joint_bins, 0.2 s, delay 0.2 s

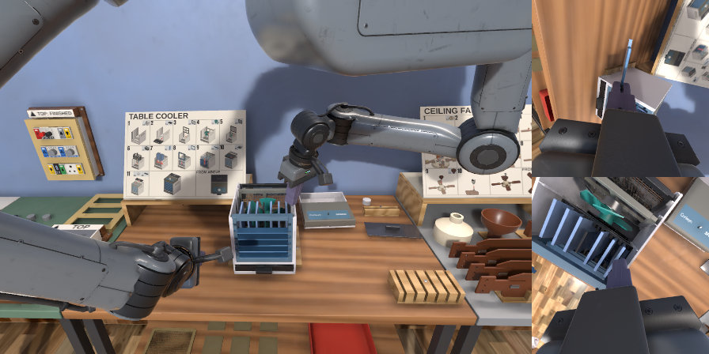R joints -2 17 -43 112 -45 -83 70, 306 -24 205, 24 9 -97, 36 -93 0, 0. L joints -29 54 -51 106 31 -5 121, 250 240 143, 74 -32 -59, 55 -23 80, 3. Torso joints 682. Base. Camera -309 277 608, 84 -32 -44, -36 -93 -3

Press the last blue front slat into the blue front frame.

128 128 129 128 128 128 128 0 132 103 116 108 145 161 117 0 127 128 128 128
